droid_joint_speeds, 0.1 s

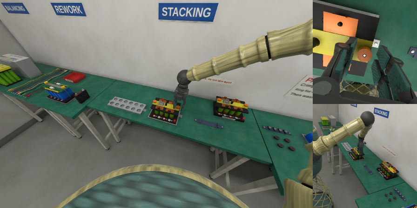R joints 128 22 42 111 -62 -52 79, 680 -57 106, 1 0 -100, -26 -97 0, 40. Torso joints 591. Camera 131 13 643, 70 12 -70, 17 -99 0

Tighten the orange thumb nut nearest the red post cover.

[0.15, 0.03, 0.05, 0.03, 0.14, -0.11, -0.06, 0.65, 0.000]
